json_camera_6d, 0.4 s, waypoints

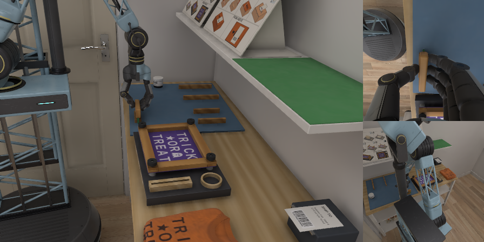R -186 -77 1358, -4 89 45, 98 -4 17, 15, tips 0 -20 175, 30 18 178, 0 18 178, -30 18 178. Base. Camera 621, 4 -89 -45
{"arm": {"position": [-0.186, -0.077, 1.358], "rotation": [-0.175, -0.450, 0.876, 0.984, -0.042, 0.175], "gripper": 0.015, "thumb": [0.000, -0.020, 0.175], "index": [0.030, 0.018, 0.178], "middle": [0.000, 0.018, 0.178], "ring": [-0.030, 0.018, 0.178]}, "base": [0.000, 0.000, 0.000]}

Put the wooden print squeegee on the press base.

{"arm": {"position": [-0.183, -0.122, 1.333], "rotation": [-0.174, -0.453, 0.874, 0.984, -0.038, 0.176], "gripper": 0.001, "thumb": [0.000, -0.005, 0.170], "index": [0.030, 0.008, 0.174], "middle": [0.000, 0.010, 0.175], "ring": [-0.030, 0.009, 0.175]}, "base": [0.000, 0.000, 0.001]}
